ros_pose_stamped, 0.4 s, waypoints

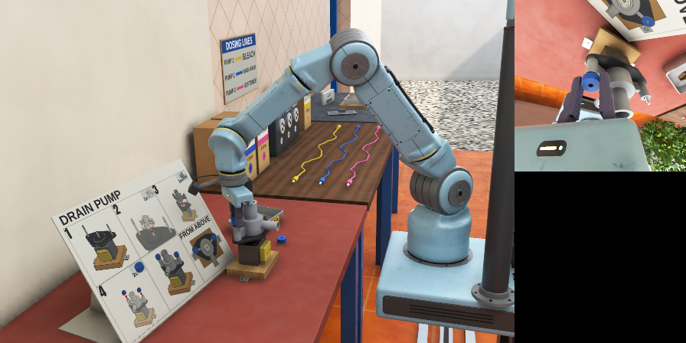R 520 194 151, 1 0 -100, 66 -75 0, 24. Base. Camera 51 1283 643, 33 -89 -30, -94 -33 -5
pose: {position: {x: 0.5205, y: 0.1940, z: 0.1513}, orientation: {x: 0.935, y: 0.353, z: 0.004, w: 0.000}}
gripper: {position: 0.0242}
base: {forward: 0.0000, left: 0.0000, turn_left: 0.000}

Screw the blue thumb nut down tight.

pose: {position: {x: 0.5213, y: 0.1934, z: 0.1513}, orientation: {x: 0.932, y: 0.363, z: 0.005, w: -0.001}}
gripper: {position: 0.0344}
base: {forward: 0.0001, left: 0.0000, turn_left: 0.000}
